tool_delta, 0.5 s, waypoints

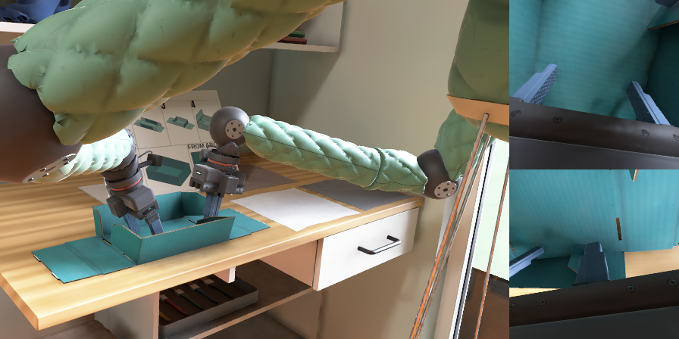R -70 382 995, -16 98 -14, 72 21 66, 0. L -192 404 959, 28 93 25, 67 0 -74, 101. Base. Camera 1221, 2 25 97, 100 -7 0

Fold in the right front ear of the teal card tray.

R514523495500500501500 L499501504500500500499
